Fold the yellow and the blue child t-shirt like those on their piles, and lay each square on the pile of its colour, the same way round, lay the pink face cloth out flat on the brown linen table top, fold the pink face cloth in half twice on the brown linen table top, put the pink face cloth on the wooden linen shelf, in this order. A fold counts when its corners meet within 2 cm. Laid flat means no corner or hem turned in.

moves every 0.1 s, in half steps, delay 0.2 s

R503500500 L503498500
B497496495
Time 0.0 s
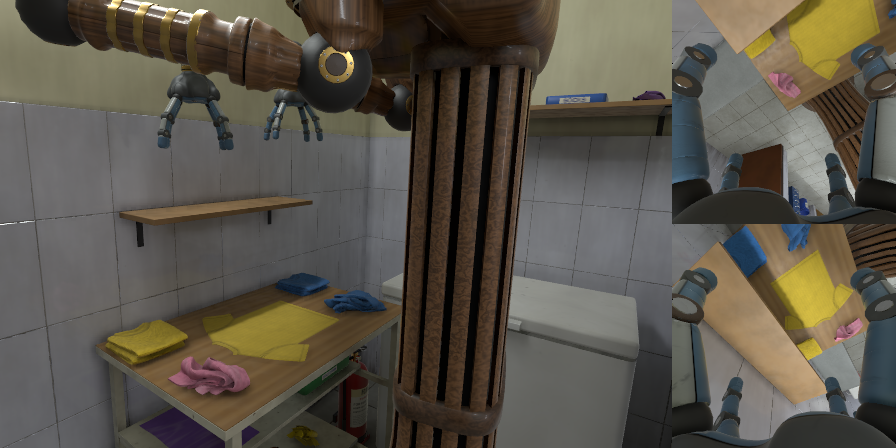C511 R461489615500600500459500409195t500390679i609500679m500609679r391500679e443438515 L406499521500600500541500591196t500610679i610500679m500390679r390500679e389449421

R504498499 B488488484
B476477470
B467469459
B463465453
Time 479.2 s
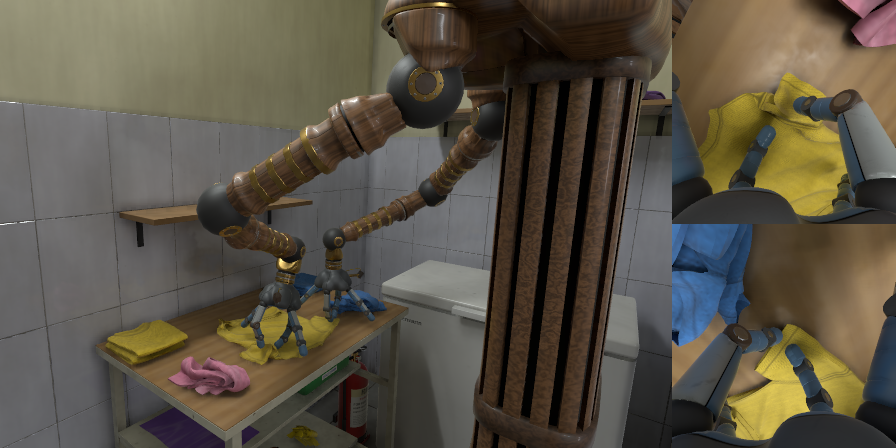C511 R501648586500600500464500407012t500484679i646500658m500516679r356500659e593536615 L455643523480594473432467435040t500530679i646500657m500470679r355500659e445533451

hold
L502492496503500498500
L501482494506500495500
L498478494511502494500
Rm500501501 L495478491512502493500
L494478489511500491500
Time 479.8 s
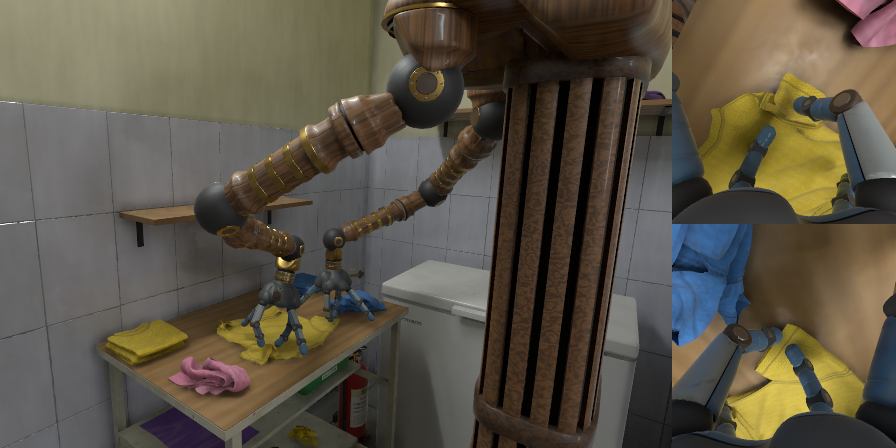C511 R501648587500600500464500407012t500484679i646500658m500516679r356500659e593536615 L455640523482595476431470434040t500530679i646500657m500470679r355500659e443532446

L493480488513500490500
L492484486513502490500
L489488483513504490500
L487490480511506489500
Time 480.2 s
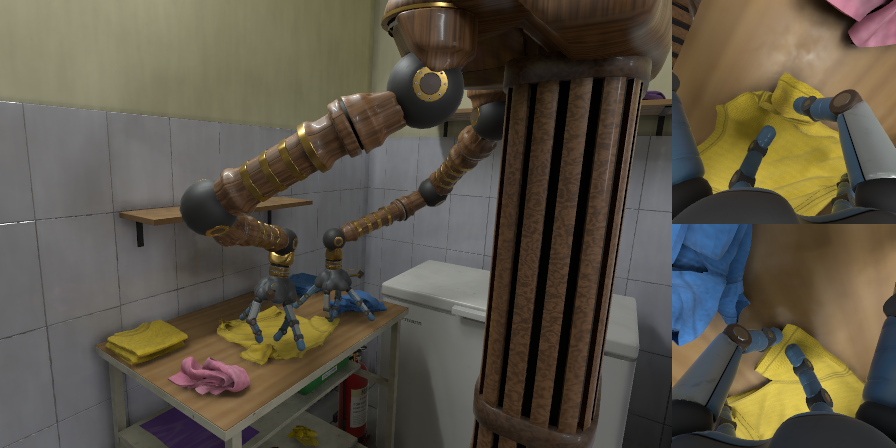C511 R501647586500600500464500407012t500484679i646500658m500515679r356500659e593536615 L454636521488598485429481432040t500530679i646500657m500470679r355500659e440530435

L483492478511506489500
L480494478511506491500
Rm499502501 L480496478509506493500
L483496478508506494500
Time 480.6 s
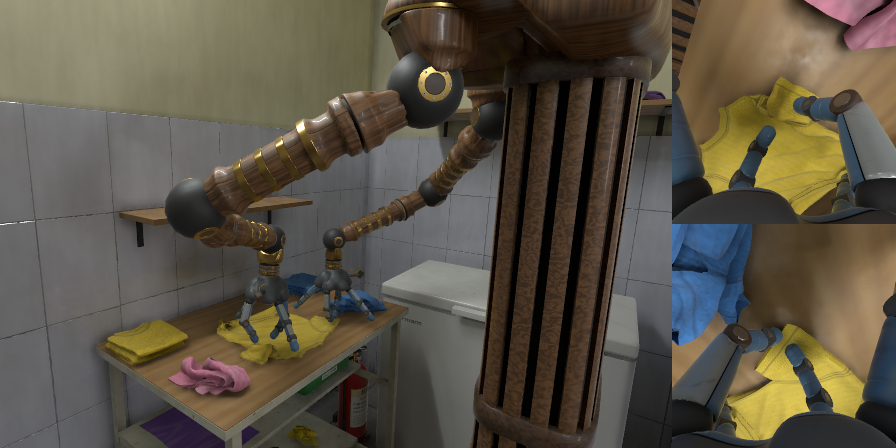C511 R501647586500600500464500407012t500484679i646500658m500515679r356500659e593536615 L450634517496600494425493434040t500530679i646500657m500470679r355500659e438529423

L485498481506504495500
L491498489505502496500
hold
hold
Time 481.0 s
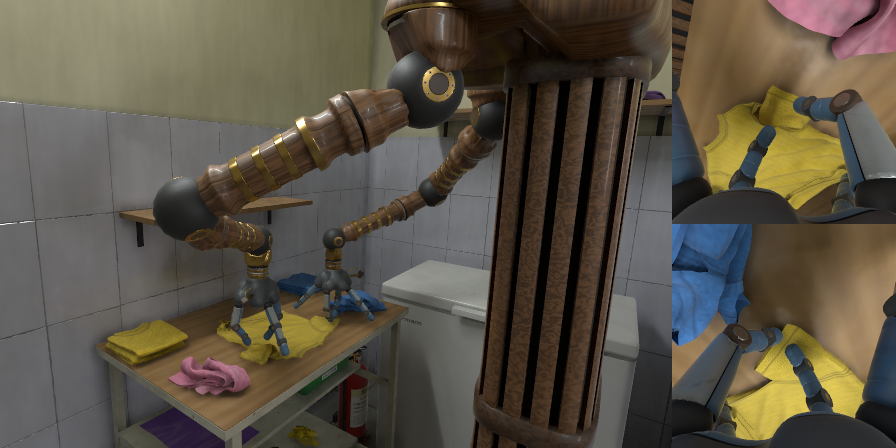C511 R501647586500600500464500407012t500484679i646500658m500515679r356500659e593536615 L447634514500600500422500437040t500530679i646500657m500470679r355500659e438528415

hold
hold
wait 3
L504502499500498500500t500495500m500505500
L504504499500496500500
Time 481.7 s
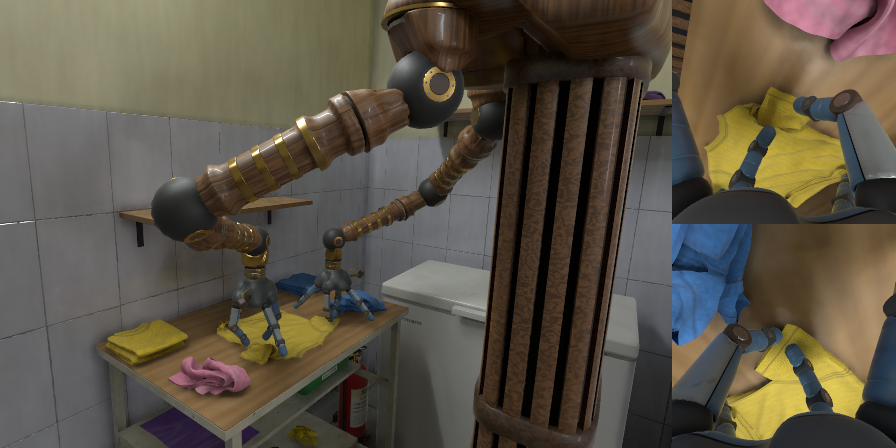C511 R501647586500600500464500407012t500484679i646500658m500515679r356500659e593536615 L447634514500600500422500437040t500530679i646500657m500470679r355500659e438528415

Rm500503501 L504506499500494500500t500495500m500505500
L506506498500492500500t500495500m500505500
L506510498501492502500t500495500m500505500
L506512498501492502500t500495500m500505500
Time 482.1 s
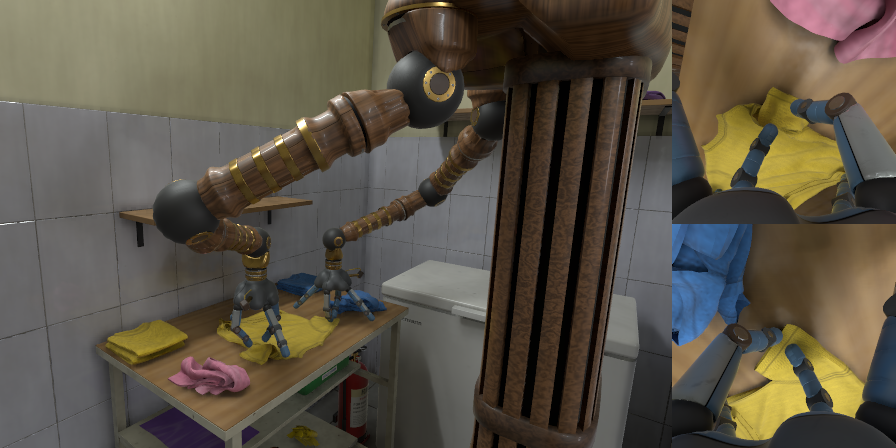C511 R501648586500600500464500407012t500484679i646500658m500516679r356500659e593536615 L448635514500600500425500434029t500524679i646500657m500476679r355500659e439530415

Rm499502502 L507514499500490500500t500495500m500506500
L507516499498490501500t500495500m500506500
L504518499498492501500t500495500m500506500
L504518499500492500500t500495500m500506499
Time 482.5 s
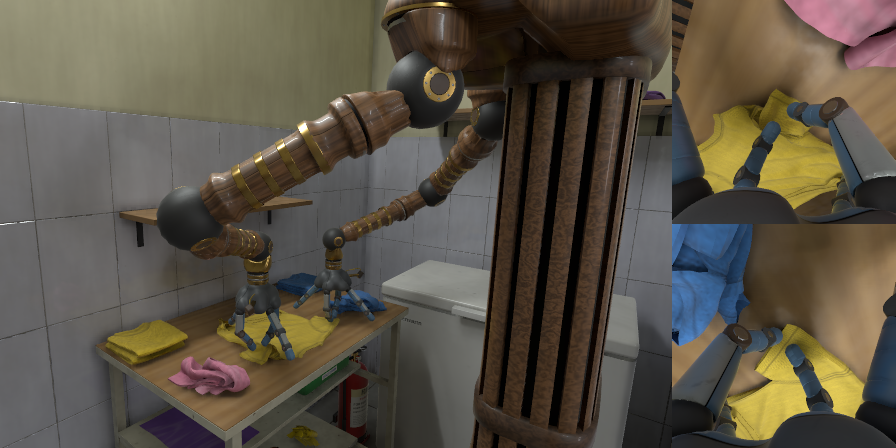C511 R501647586500600500464500407012t500484679i646500658m500515679r356500659e593536615 L449639514500600500430500429016t500517679i646500657m500482679r355500659e441533416

L504518499500492500500t500498499i499500501m500504498r499500499
Rm499503501 L504518499500494500500t500495498i496500504m500508496r501500501
L503518500t500499499i500500501m500502499r499500498
L500518500501498502500t500497499i498500502m500505498r500500499
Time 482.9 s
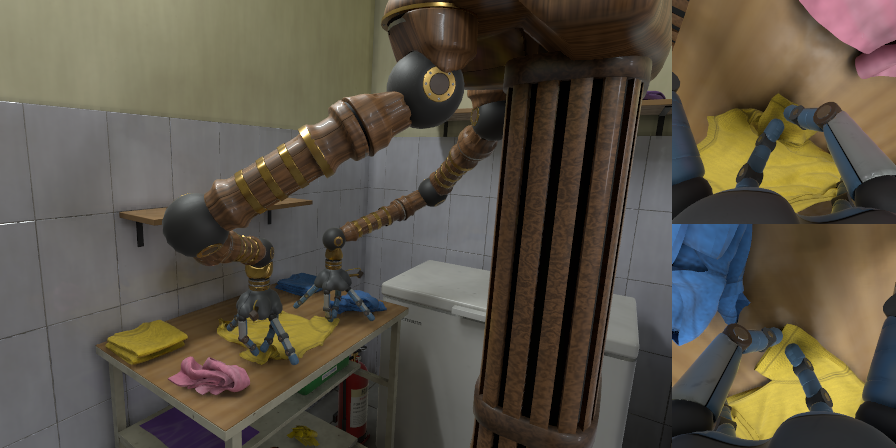C511 R501647586500600500464500407012t500484679i646500658m500515679r356500659e593536615 L449643514500600500434500425005t500513678i645500658m500488678r356500660e443536417

L502518499t500495497i495500504m500507496r504500503
L503514498i491500507m500507496r506500505
L502506499t500496498i491500507r506500505
Li494500504r505500504
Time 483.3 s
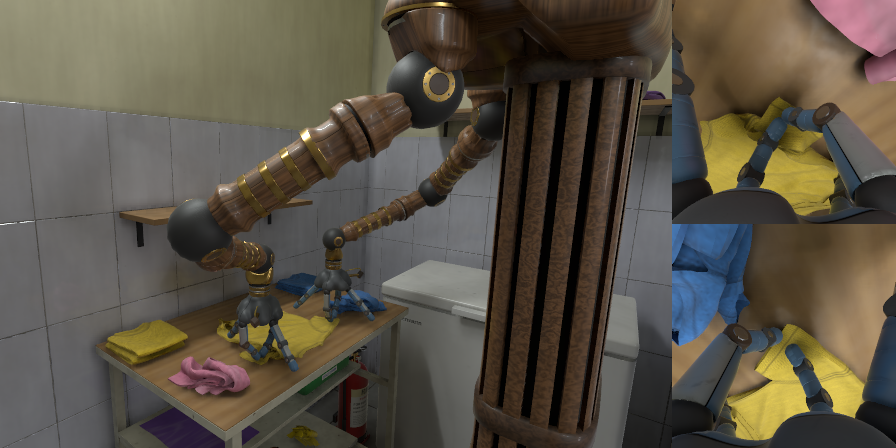C511 R501647586500600500464500407012t500484679i646500658m500516679r356500659e593536615 L449647514500600500435500424000t500509676i637500665m500493675r364500666e444538417

L502500499i497500502r504500503
Lr504500503
hold
R502500499 L498498494500504500500i503500498
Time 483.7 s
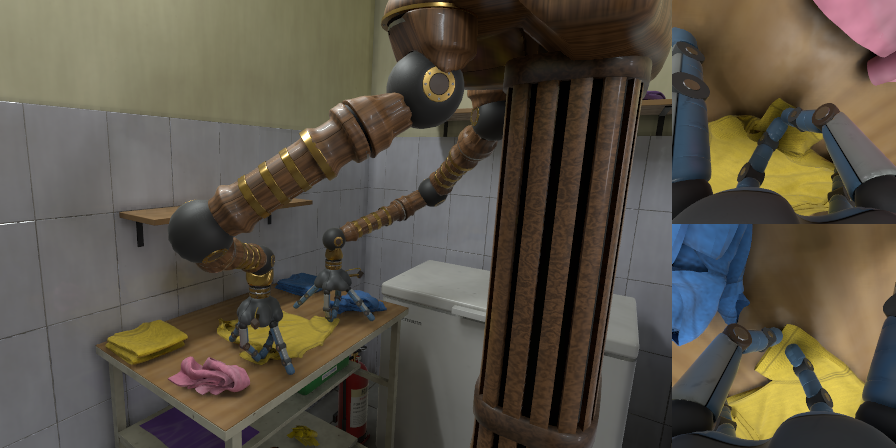C511 R501647586500600500464500407012t500484679i646500658m500516679r356500659e593536615 L449648514499600500435500424000t500509677i627500673m500493675r369500670e444538417

R503500498 L495498491500506500500
R506500498 L493498488500506500500i503500498
R506500498 L494498487500506500500
R506500498 L493498485502508499500
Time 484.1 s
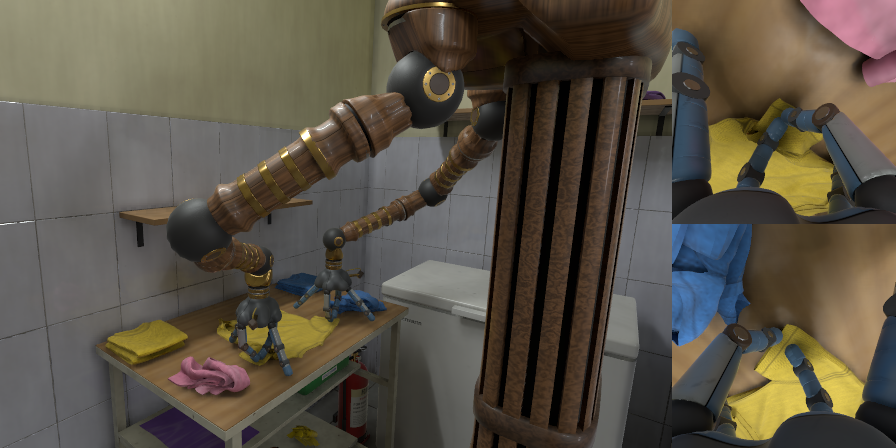C511 R501647586500600500464500407012t500484679i646500658m499516679r356500659e593536615 L448648512499600500432499427000t500509677i627500673m500493675r370500670e443537416

R506500498 L490500485502510499500
R506500498m502503502 L489500483500510500500
R507500499 L490498485500510500500
R509500498 L490498485500512500500
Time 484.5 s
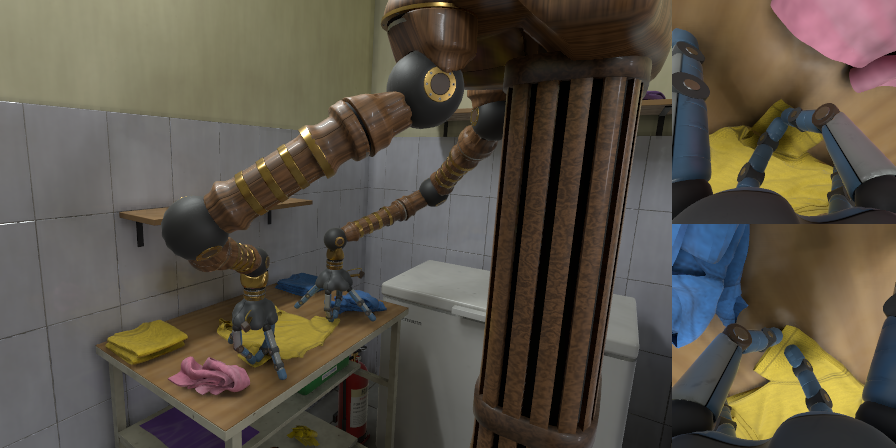C511 R502647586500600500464500407013t500484679i646500658m498516679r356500659e594536615 L446648509500600500427500431000t500509677i627500673m500493675r370500670e443535413

R508502497m503502501 L490498485500512500500
R508502497 L492498486500510500500
R508502497 L492498486500510500500
R508500497 L490498485500512500500
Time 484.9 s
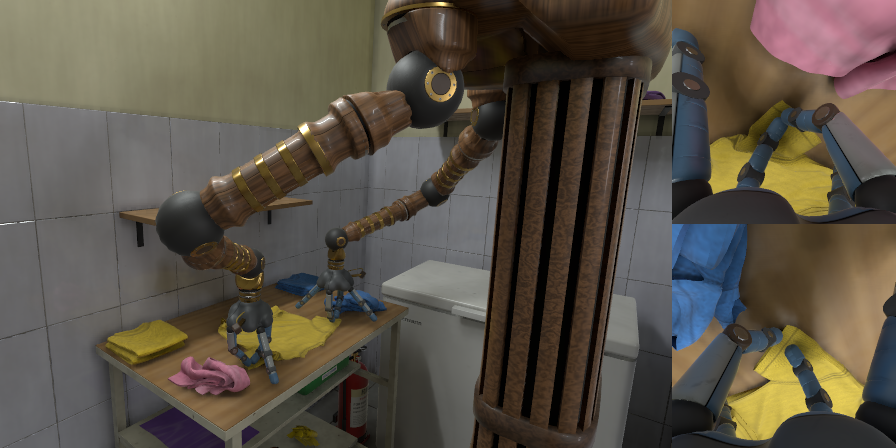C511 R503647586500600500464500407013t500484679i646500658m499516679r356500659e595536615 L444648506500600500422500438000t500509677i627500673m500493675r370500670e441533411

R508500497 L490500485500512500500
R508500497m502502501 L492500486500512500500
R508500497 L493498488500512500500
R506500498 L494498489500510500500
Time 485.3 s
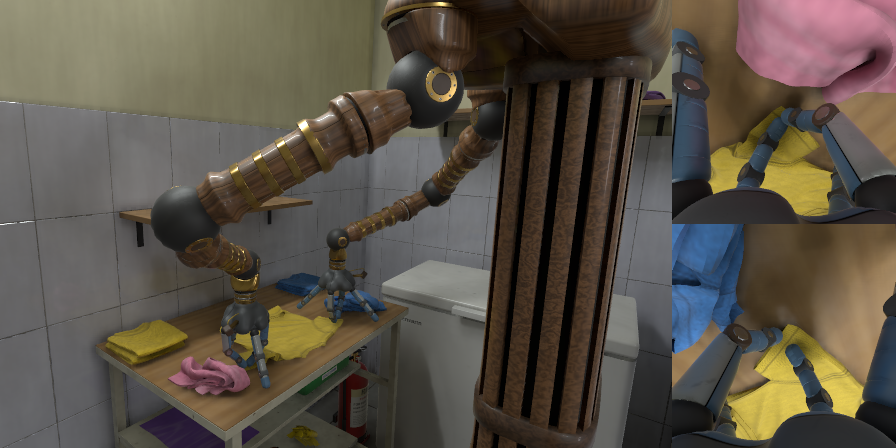C511 R505647585500600500464500407013t500484679i646500658m500516679r356500659e596536616 L441648503500600500416500446000t500509676i627500673m500493675r370500670e440531409

R506500498 L494498489500510500500
R506500498 L494498489500510500500
R506500498m501501500 L493498491500510500500
R506500498 L495500491500508500500
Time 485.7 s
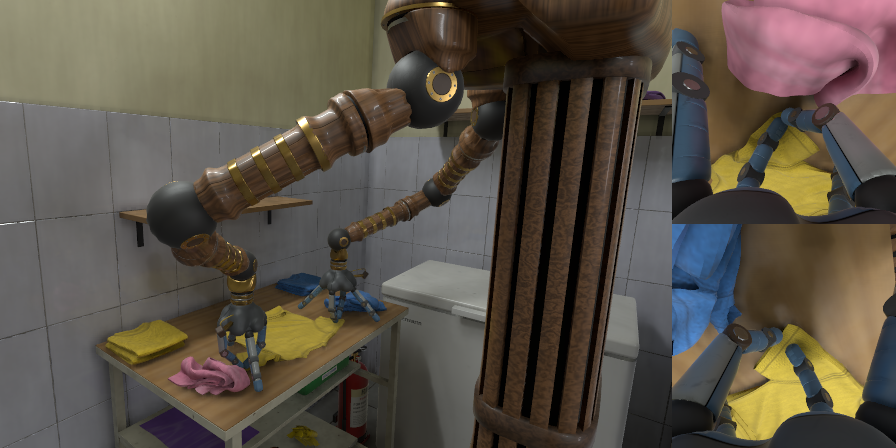C511 R506647585500600500464500407013t500484679i646500658m500516679r356500659e597536616 L440648501500600500412500453000t500509677i627500673m500493675r370500670e440529408

R506500498 L497500492500506500500t500503502i519500485m500495503r484500487
L499498496500504500500t500501501i518500486m500498501r485500488
Lt500498499i513500490m500503499r490500492
Lt500495497i500500499m500507496r504500503
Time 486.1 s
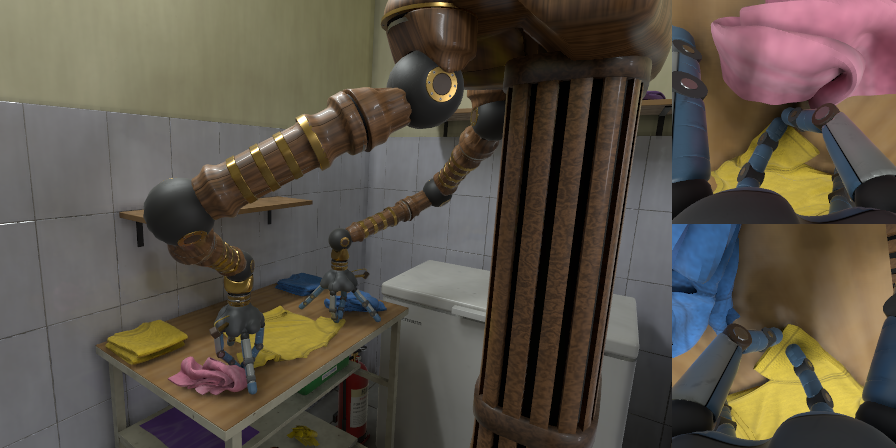C511 R506647585500600500464500407013t500484679i646500658m500516679r356500659e597536616 L439648500500600500410501457000t500510678i637500666m500491677r360500663e439528407

Li494500504r508500506
Lt500503502i509500492m500496503r496500496
L502496499t500508502i514500488m500490503
L503490500500502500500t500509502m500490503
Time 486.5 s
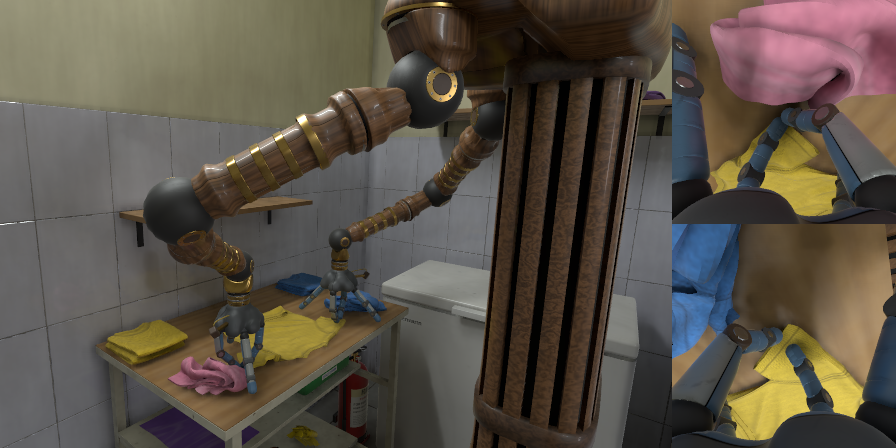C511 R506647585500600500464500407013t500484679i646500658m501516679r356500659e597536616 L439648500500600500410501457000t500509677i633500668m500492676r363500664e439528407

L502486503t500506501i507500494
Rm500500501 L504486505498502501500
L503488508498502501500
L504492512i501500499
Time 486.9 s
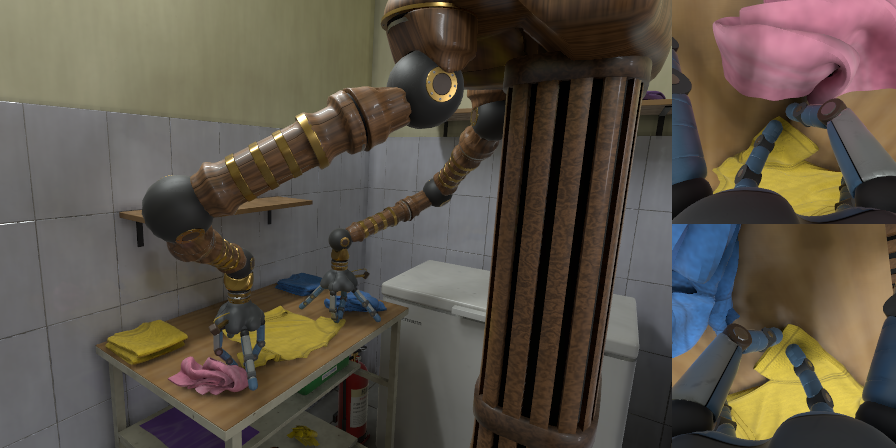C511 R506647585500600500464500407013t500484679i646500658m501516679r356500659e597536616 L439645500500600500409500458015t500518679i645500658m500483679r354500657e438527408

L507498515
L508500519
L507498525
L507498528
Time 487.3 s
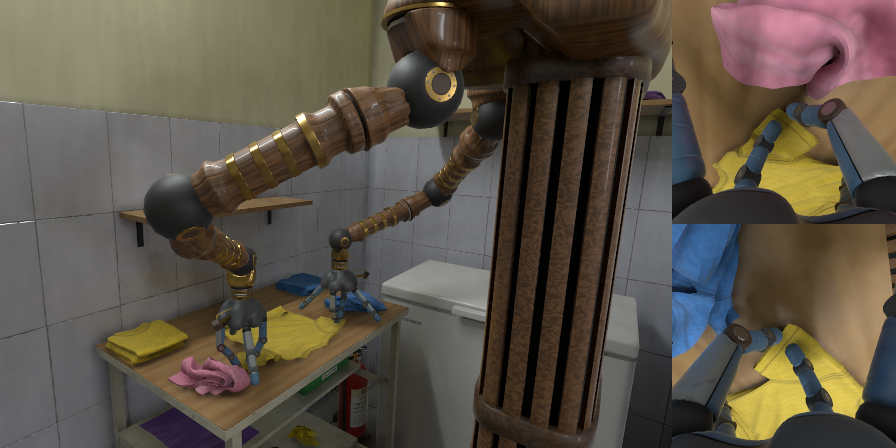C511 R506647585500600500464500407012t500484679i646500658m500515679r356500659e597536616 L440645504500600500409500459016t500518679i646500657m500483679r354500657e438527411

Rm500501500 L508498529
L508498527
L506498523
L505498519
